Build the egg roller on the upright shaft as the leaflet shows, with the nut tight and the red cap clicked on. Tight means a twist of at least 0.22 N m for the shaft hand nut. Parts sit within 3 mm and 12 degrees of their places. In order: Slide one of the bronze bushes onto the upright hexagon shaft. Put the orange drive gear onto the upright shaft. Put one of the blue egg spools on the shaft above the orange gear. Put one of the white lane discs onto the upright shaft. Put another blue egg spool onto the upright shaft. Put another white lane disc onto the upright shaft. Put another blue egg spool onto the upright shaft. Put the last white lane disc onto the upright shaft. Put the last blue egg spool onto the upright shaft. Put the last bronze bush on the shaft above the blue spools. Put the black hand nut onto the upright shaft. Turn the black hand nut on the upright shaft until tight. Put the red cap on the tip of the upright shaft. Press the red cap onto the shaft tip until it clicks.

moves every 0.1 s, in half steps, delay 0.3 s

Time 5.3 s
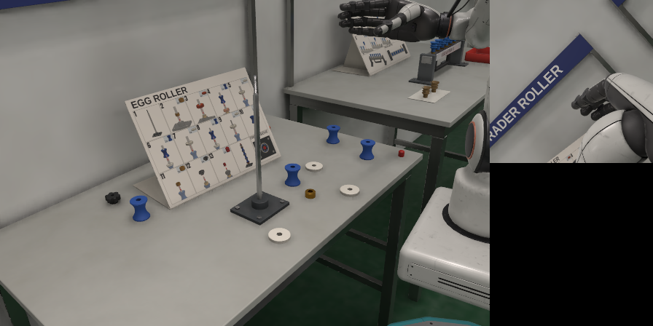C527 R575546548406507466465482592136t521485675i530648677m506649678r482650673l460647646e624501454

hold
Ri499500500m500498500
Ri497500500m500473498r500485502l500497502
Ri494500500m501437479r501441491l502469509
Ri493500499m502425446r502417458l509424494
Rm503449440r503434425l510416453
Rm502480460r502472437l506450436
Rm501496486r501496470l501488454
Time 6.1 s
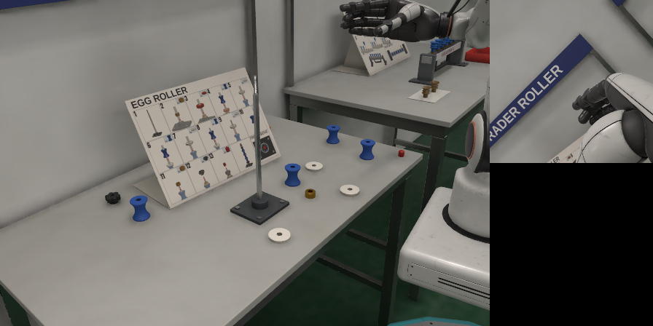C527 R575546547406507466465482592133t521485675i528648677m506629677r482637674l460644648e624501454

Rm500499491l500502481
Rr500500497
Rl501501496 B496497500
B486489500
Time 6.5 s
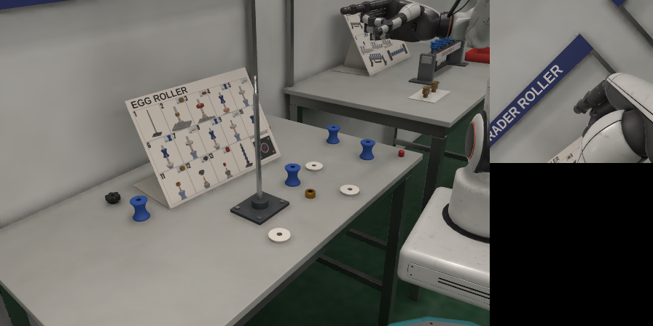C527 R575546547406507466466482592097t521484675i522643678m509562612r485557597l469554592e624501454

B474479500
R508498501 B466471500
B462468500
B465471500
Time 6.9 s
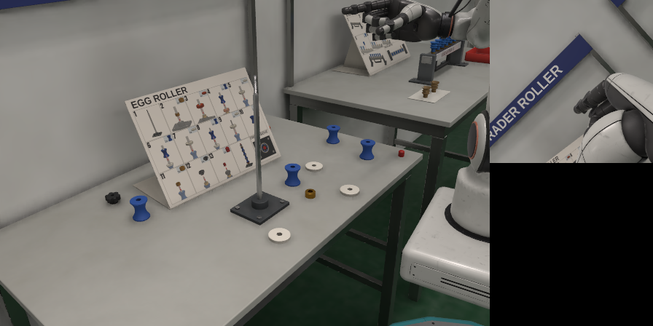C527 R577547548406507466465482592097t521484675i522643678m509562606r485557594l470555585e628501454

B475479500
B487489500
hold
hold
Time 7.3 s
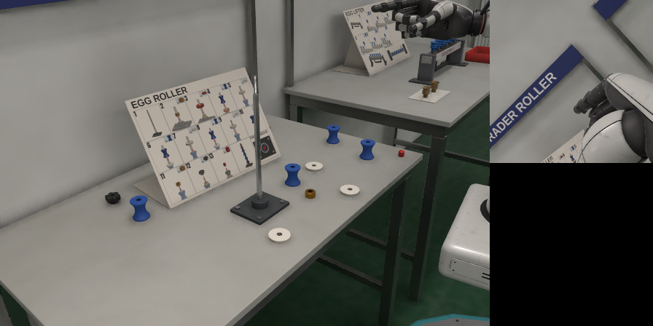C527 R598546550406506466465482592097t521484675i522643678m509562606r485557594l470555585e648501456

hold
hold
R485516511500500496500t500501500i500501500
R466536524501500492500t500506501i500495500
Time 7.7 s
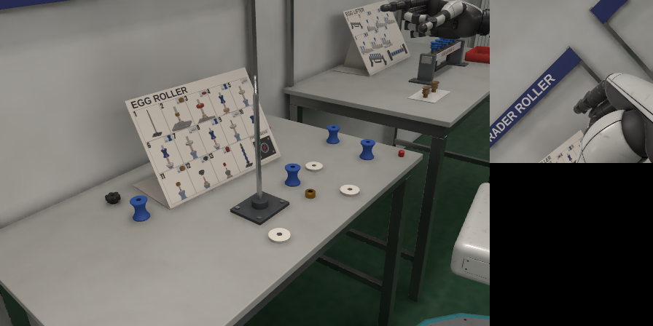C527 R602546550406507466465482592097t521484675i522643678m509562606r485557594l470555585e652501456

R450550535503502486500t500511501i500490500
R441558542505504480500t500515501i500488500
R437560544504504476500t500513501i500489500
R437560544504504476500t500512500i500488500
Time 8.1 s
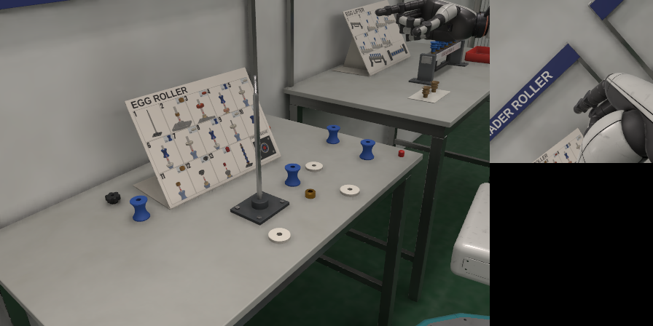C527 R598550553407509466464483592093t522487676i522641678m509562606r485557594l470555585e652501460

R437562546506506476500t500512500i500489500
R437562546506506476500t500510500i500489500
R435562546506506476500t500510500i500489500
R435560544506506476500t500510500i500488500
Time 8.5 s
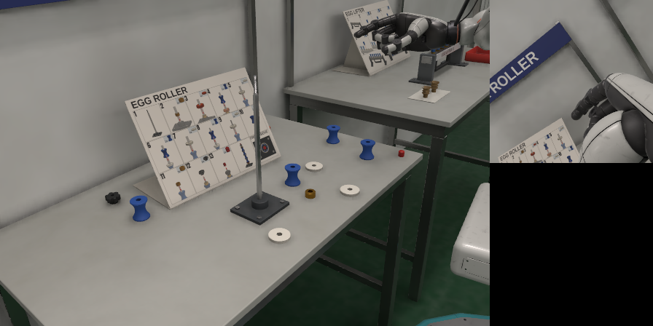C527 R585565562409525466462485591068t522504677i522625678m509562606r485557594l470555585e651503469

R433560544506506474500t500510500i500488500
R433560544508504474500t500510500i500494500
R433562542508504476500t500510500i500495500
R433562542508504476500t500499500i500498500
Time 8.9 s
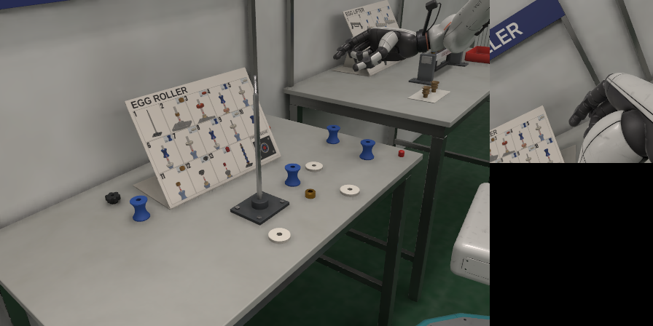C527 R570580573415541468460489591046t522518677i522610678m509562606r485557594l470555585e648505478

R435560542508504476500t500505499i500489499m500500498r500501499l500500499
R435562540508504476500t500502500i499497500m500501500r500501500l501500500
R433566540508504476500t500505500m500500501r500500501
R431566539508504476500t500504499i500498499m500500501r500500501
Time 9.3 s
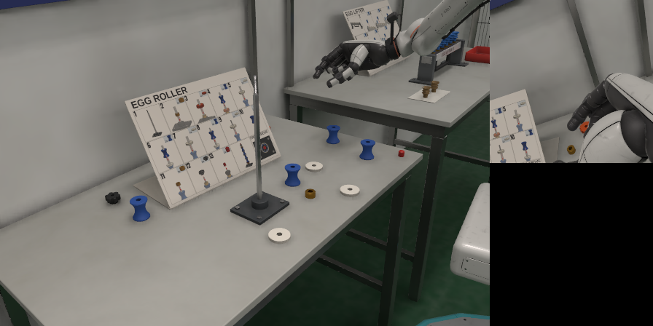C527 R556595582424557470458492591032t522528677i522602678m509562605r485557594l470555585e641510488

R433564540510502477500t500502500i500501500
R435566540510502477500
R437566538510502477500
R437568536509502479500
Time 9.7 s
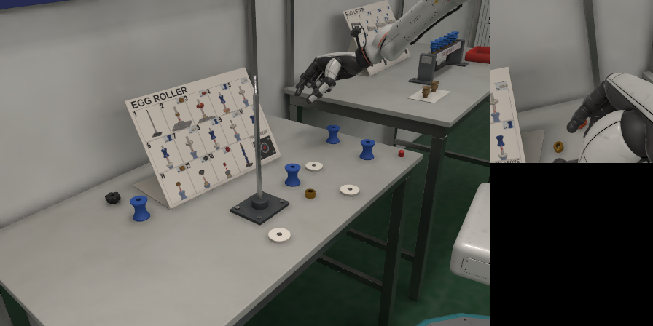C527 R542610591435571472457497590026t522532676i522598678m509562605r486557594l470555585e632517498

R442564532509500481500
R448558525509500483500
R461544515507502490500
R474534506504502496500
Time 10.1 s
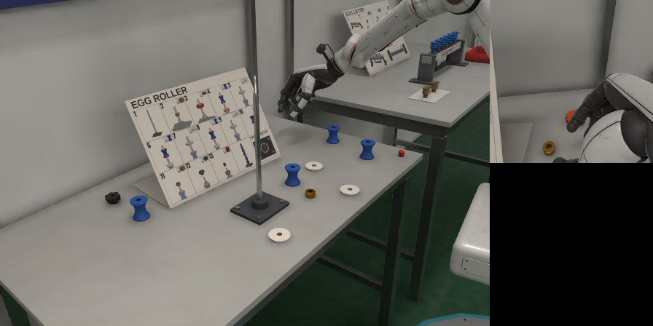C527 R528626600449582475456500590026t522533677i522599678m509562605r486557594l470555585e622527507

R488518503
R496504500
hold
hold
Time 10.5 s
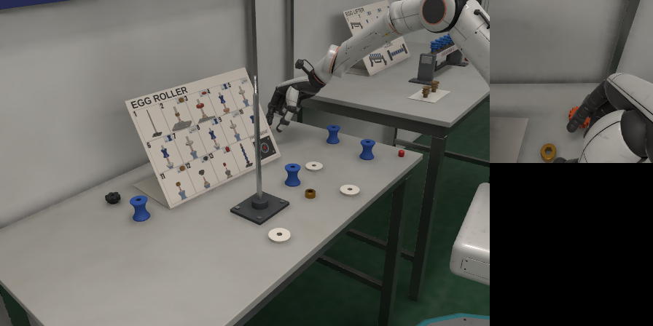C527 R520638604457587477455501589026t522533677i522599678m509562605r486557594l470555585e614537512

hold
hold
R500496498
hold
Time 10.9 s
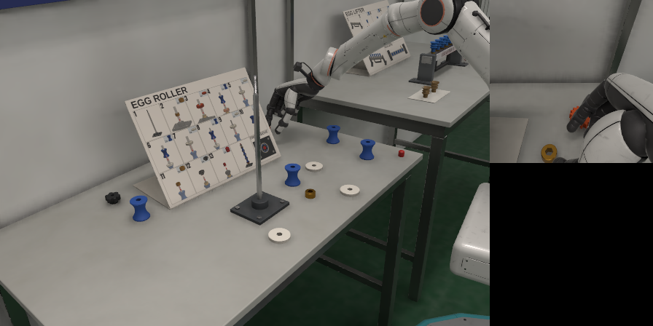C527 R519639604457587478455500590026t522533677i522599678m509562605r486557594l470555585e614537512

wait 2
R497506488500504500500
R490514477500506500500
R486516477500506500500
R489516483
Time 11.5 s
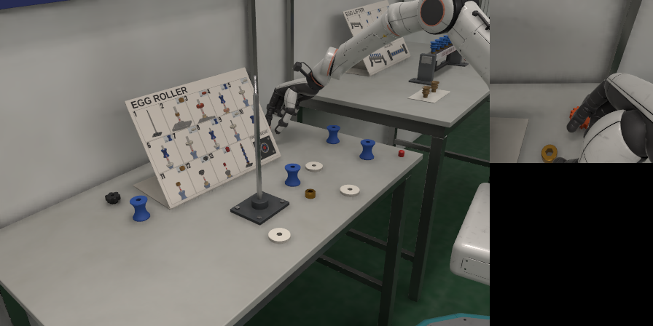C527 R519639604456587478456500590026t522533677i522599678m509562605r486557594l470555585e614537512

R491518485502502500500
R489518487
R489516491500502500500
R492516495
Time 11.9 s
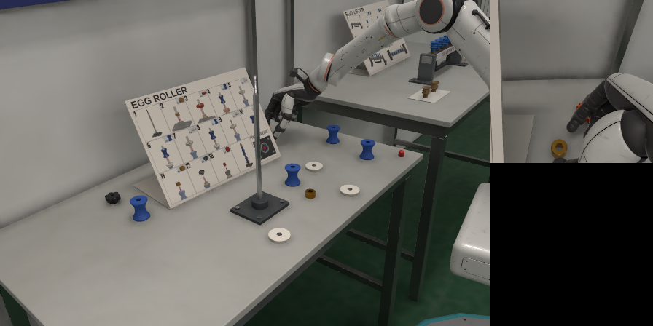C527 R517642600456587480459500591026t522533677i522599678m509562605r486557594l470555585e612536510

R496510496
hold
hold
hold
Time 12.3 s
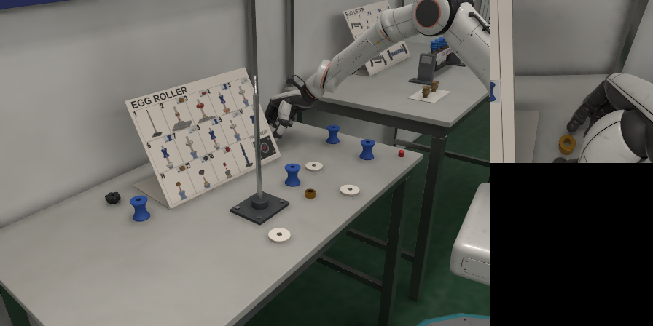C527 R514647598456587481460500592026t522533677i522599678m509562605r486557594l470555585e610538510

R500500500
R500504500
hold
Rt499501500
hold
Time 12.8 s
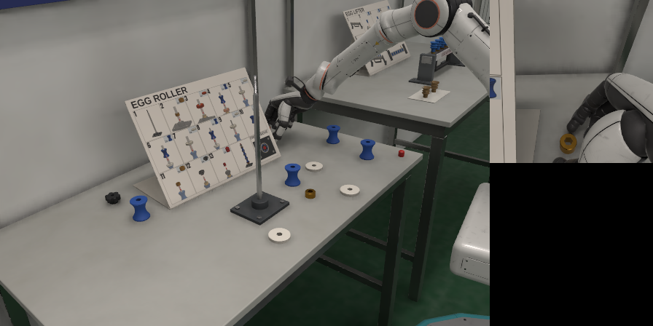C527 R514647598456587481460500592026t522533677i522599678m509562605r486557594l470555585e610538510

hold
R498500498t499505500i500494500
R496498498
Rt499506500i499494500
Rt499505500i499494500
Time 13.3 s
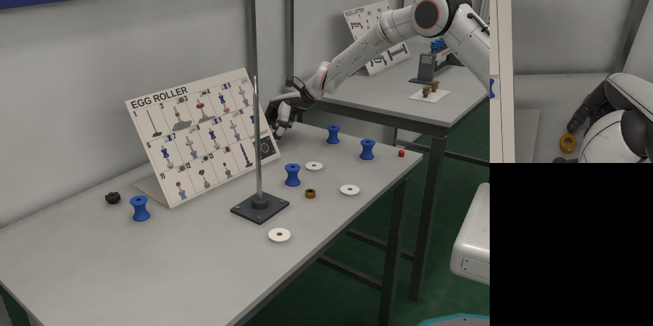C527 R514647598456587480460500592026t522533677i522599678m509562605r486557594l470555585e610538510

Rt499505500i500494500
Rt500506500i501493500
Rt499506500i501493500
Rt499506499i501493499
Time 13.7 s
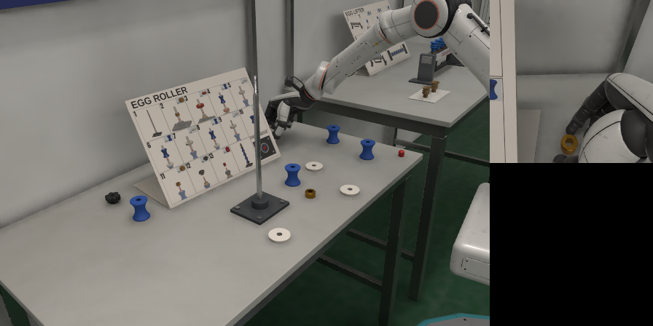C527 R513647598456587480460500592018t522538677i521593679m509561605r486557594l470555585e609538510

hold
Rt500512496i501489496m500500497r500500497l500501497
R502498500t501518495i503483494m500500495r500500496l501500496
R502490498t501519495i503482494r500500496l501501496
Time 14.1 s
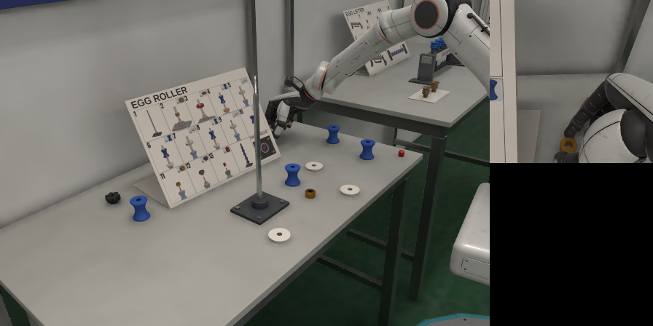C527 R513647598456587480460500592011t522542678i522587679m509561605r486557594l470555585e609538510

R502476496t501519495m500500495r500500496l501501496
R507454492m500500496r500500496l501501496
R511436489500504500500m500500496r500501496l500501497
R515414483500506500500m500500496r500501496l500501497
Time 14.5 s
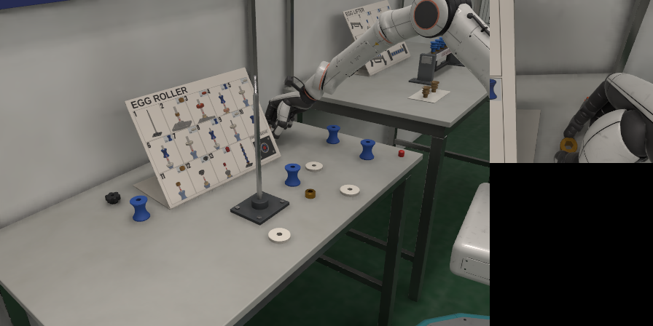C527 R514647598456587480460500592009t522543677i523585678m509562601r486557590l470556581e610538510

R518402475500506500500m500500496r500501496l500501497
R518398467500506498500m500500496r500501496l500501497
R517400461500506498500m500500496l500501497
R515402457498506498500m500501497r499502498l500501498
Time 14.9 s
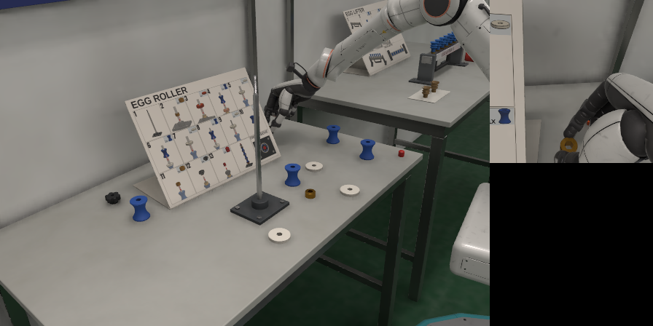C527 R515634596455587482463500593009t522543677i523585678m509562596r486558585l470558577e613529504

R515404451498508498500
R516410443498508498500m500502498r499502499
R514412437498506500500
R513418431498506500500
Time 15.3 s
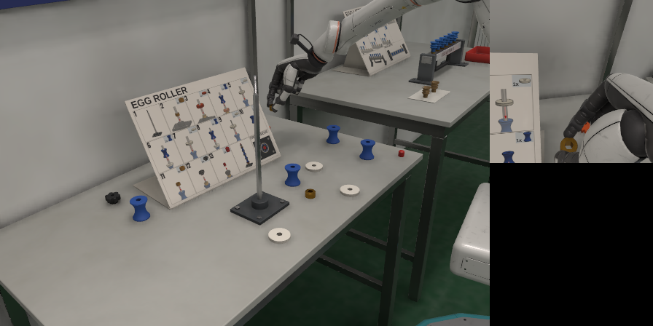C527 R519612588454587485468499595009t522543677i523585678m509562591r486559581l469559573e620517492

R509422422498506498500
R508428418500508498500
R506434416498508498500
R504440412498506498500
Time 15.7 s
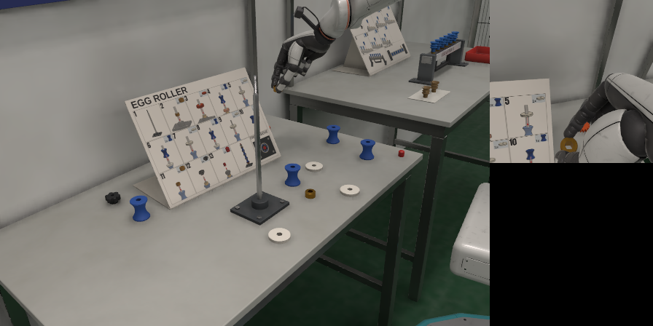C527 R522594575452587488475499597010t522543677i523585678m509564589r485560580l469559573e628507477

R504442408498506498500
R502446406498508498500t503519494r500501499
R501450402498508498500
R499454400498508500500
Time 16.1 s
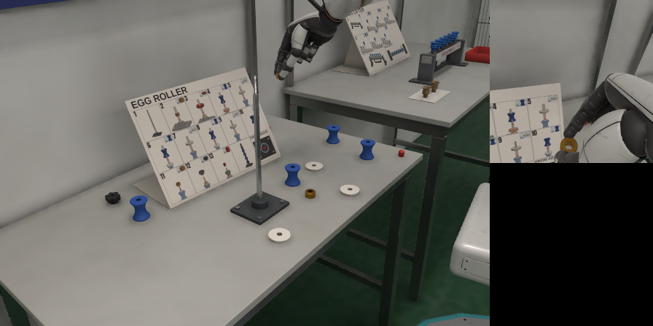C527 R524579557452587492481499598010t522543677i523585678m509565589r485560580l469559573e638502462

R497458400498508500500
R495464399498508498500
R493466399496508498500
R491472397496508498500
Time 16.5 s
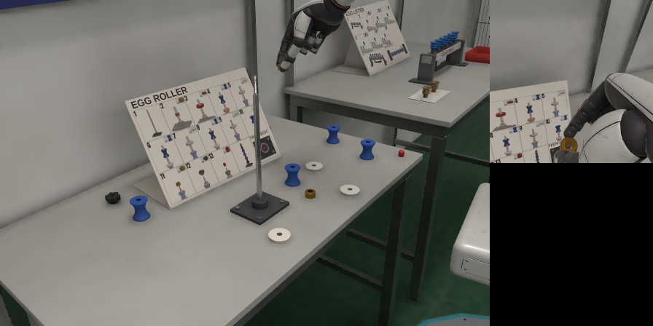C527 R524568536451587495488499599010t523544676i523585678m509564589r486561579l469559572e649501451

R489476397498508500500
R486480405498508500500
R486482415496506498500
R486486435496502498500
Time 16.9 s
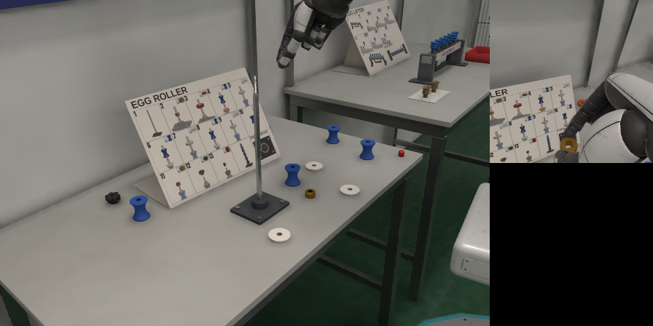C527 R523561514451587499496499600010t523544676i523586678m509565589r486561579l469559572e657501448

R489488455
R496492476
hold
hold
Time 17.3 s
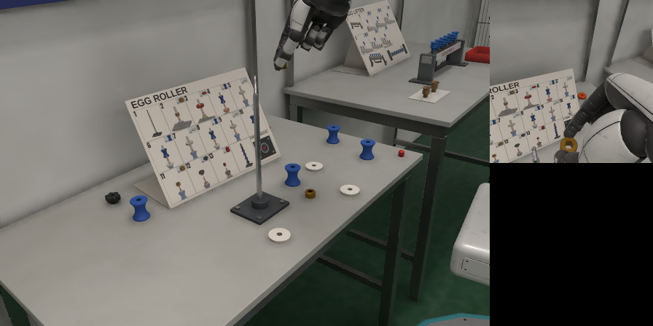C527 R520557496452587502502499600010t523544676i523585678m509564589r486561579l469559572e657501449

hold
hold
hold
R502498502
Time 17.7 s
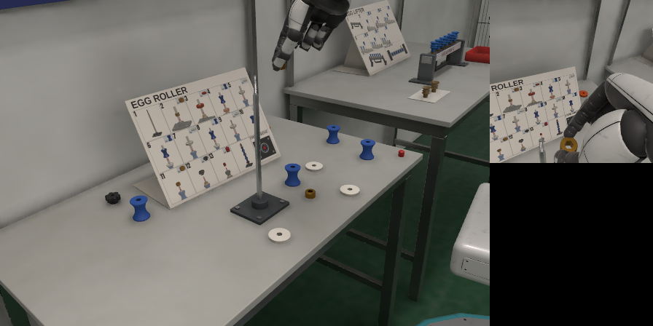C527 R519557493452588501501500600010t523544676i523585678m509564589r486561579l469559572e657501449

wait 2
R472498506
R443500508500502500500
R441506508
R455506507500502502500
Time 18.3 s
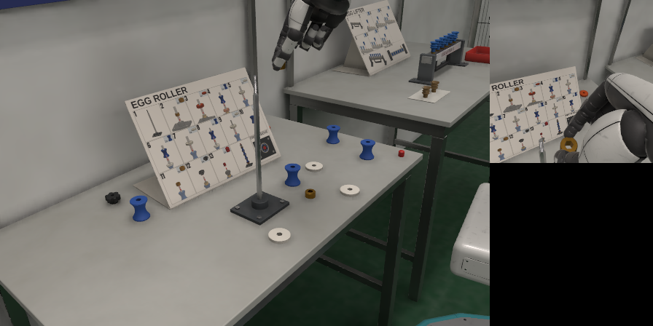C527 R519557493452588500501500600010t523544676i523585678m509564589r486561579l469559572e657501449

R476504506
R492508503
R500514500
R502520500
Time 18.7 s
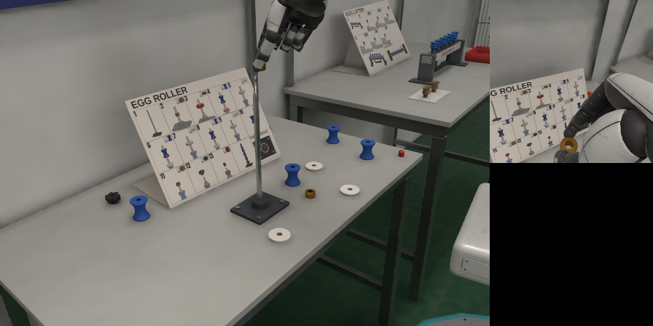C527 R507558495452588501502500600010t523544676i523585678m509564589r486561579l469559572e645501451

R502528500
R502532500
R502536500
R504536500
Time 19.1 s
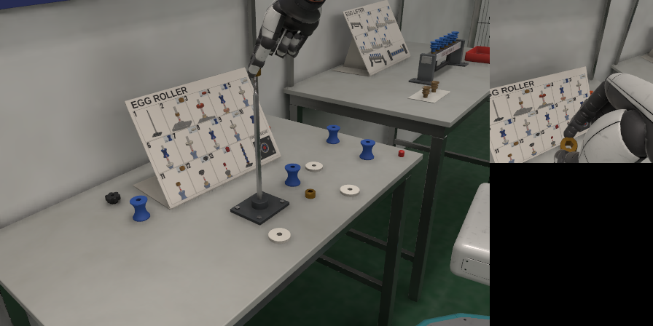C527 R506561495452588501502500600010t523544676i523585678m509564589r486561579l469559572e643501451

R504534500
R502536500
R502548502
R502566500t502517496
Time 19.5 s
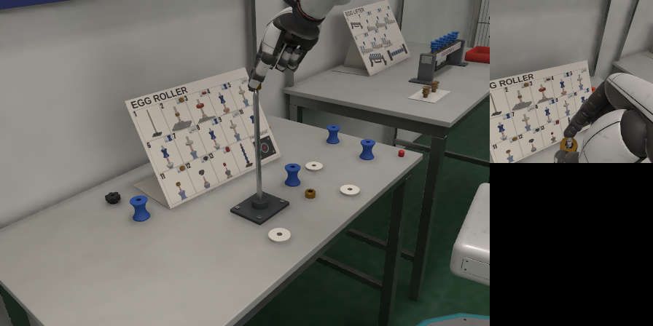C527 R506569495451587501502500600010t523544676i523585678m509564589r486561579l469559572e642501451

R502584500
R502594500
R502600500
R502602500
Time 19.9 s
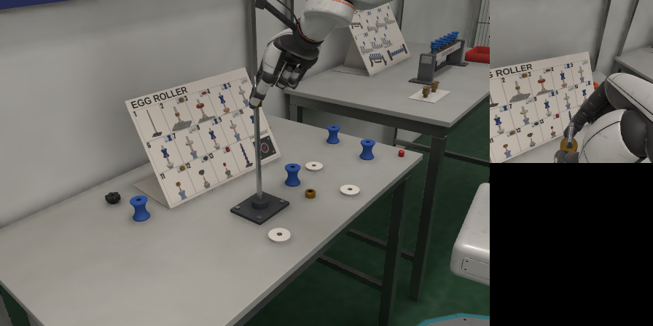C527 R506581495452588501502500600010t523544676i523586678m509564589r486561579l469559572e640501451

R502604500
R502602500
R502602500
R502600500
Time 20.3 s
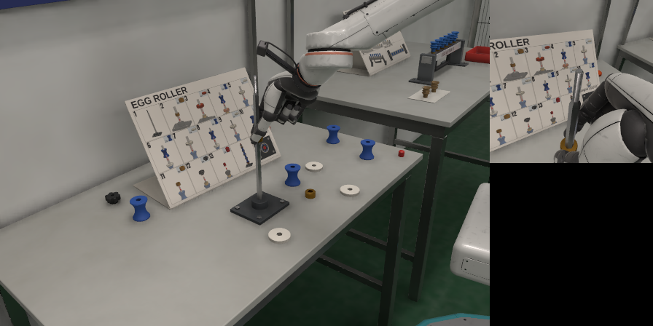C527 R506603495452587501502500600010t523544677i523585678m509564589r486561579l469559572e632502452

R502588500
R504570500
R502550500
R502534500
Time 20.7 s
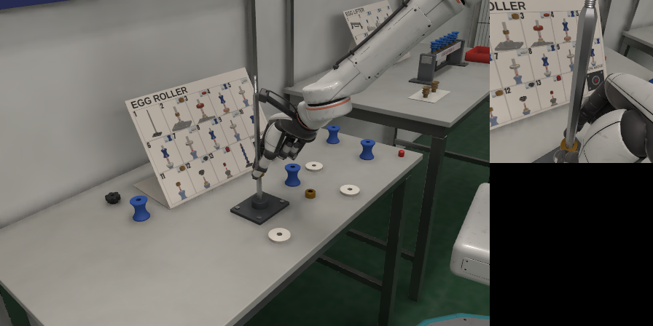C527 R506626495452588501502500600010t523544677i523585678m509564589r486561579l469559572e619506453

R502520500
R502510500
hold
hold
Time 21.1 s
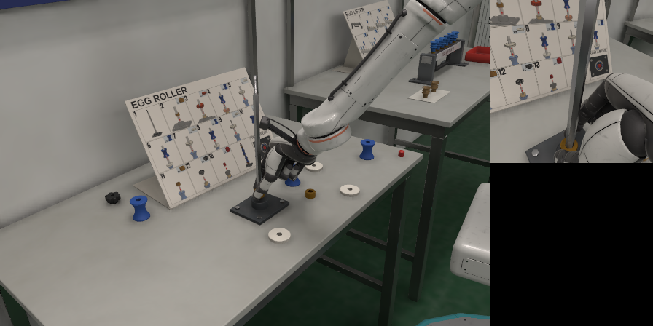C527 R506639495452587501502500600010t523544677i523585678m509564589r486561579l469559572e611510454

Rt502513497i502486496
R502498500t500505499i500495499
Rt500499500i500501500
R506496500t500499500i500501500
R528488500500502500500t500498500i500501500
R552476504500504500500t500498500i500502500
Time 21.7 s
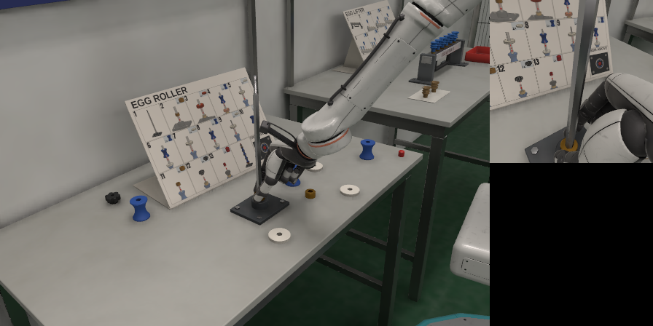C527 R506640495451587501502500600011t523543677i523586679m509564589r486561579l469559572e610510454

R566462527500506500500t499495499i499506499m500499502r500499502l500499502
R566456555500508500500t499491499i499512499m500496506l500500504
R557458576500510500500t499487500i499515500m500496508r500497508l501498504
R544462591500510500500t499484500i499516500m500499509r500498505l501497508
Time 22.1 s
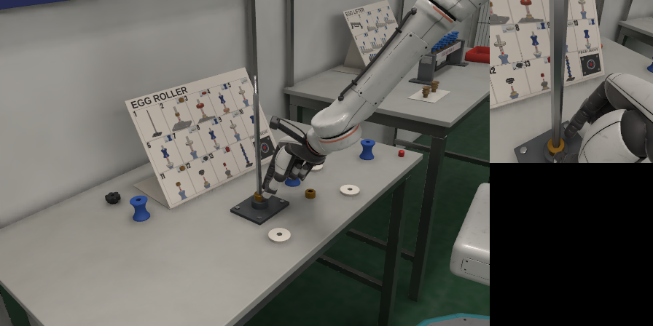C527 R513637496451587502504500600015t523540677i523589679m509564589r486561580l469559572e615508454

R531468598500508500500t500489500i500511500m500501509r500496506l501498506
R527470602500508500500t500495500m500501507r500498505l500501504
R521474602502508500500i500502500m499501505l501500503
R517476603502508500500r500500503
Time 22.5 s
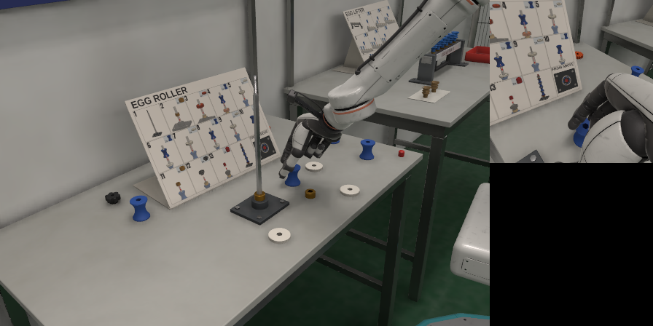C527 R524628513451587505511500599039t522524677i521608678m509561599r486558587l469556580e627504456

R515480603502506500500m500500501r500501502
R513480605502506500500r500501502
R511482607
R509484607504504500500
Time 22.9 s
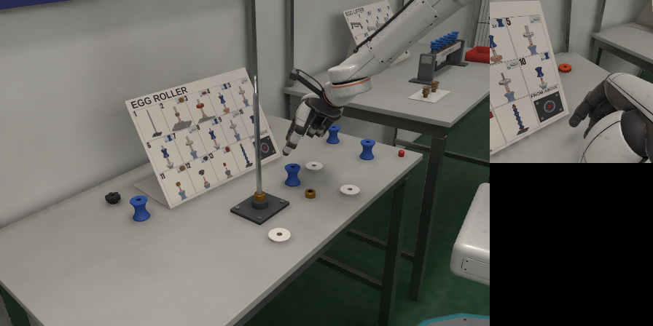C527 R528623536452587507515501599044t522521677i521611678m508562605r486556592l470556584e629504461

R507486607l500500501
R503490606
R501494608
R499498608
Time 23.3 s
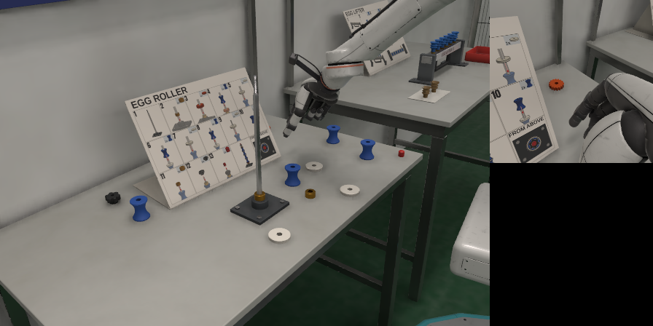C527 R530620559452587508517501599044t522521677i521611678m509562605r486557593l470556584e626506468

R495504606
R491510606502500502500
R487520603502498502500
R481526601504498502500
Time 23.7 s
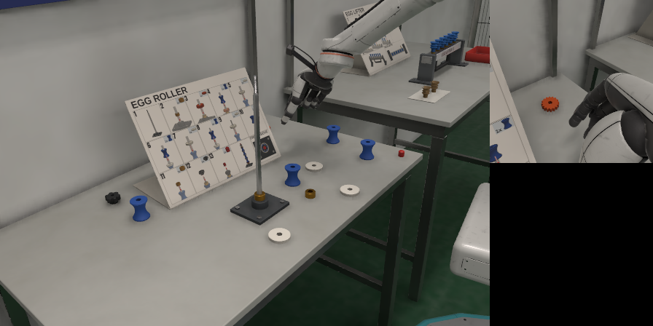C527 R529620583452587508517501599044t522521677i521611678m509562605r486557594l469556585e621511480

R477538599504496500500
R472546590502496500500
R469550578502496502500
R470550562504496502500
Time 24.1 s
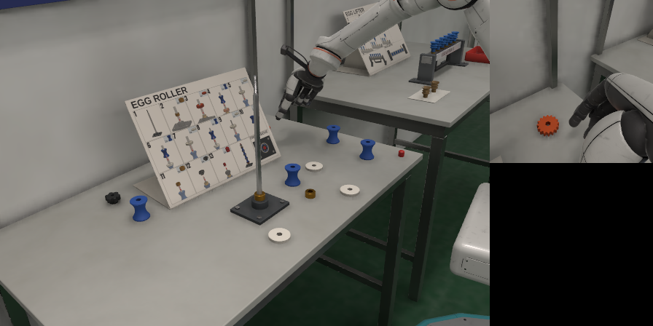C527 R526625603451587507515501599044t522521677i521611678m509562605r486557594l469556585e614522495

R475542540
R478534523
R487516509
R494504502
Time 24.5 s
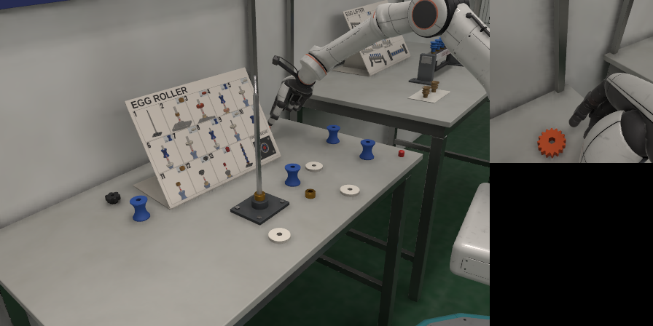C527 R518638620451587504510501599044t522521677i521611678m509562605r486557594l469556585e608538508

hold
hold
hold
hold
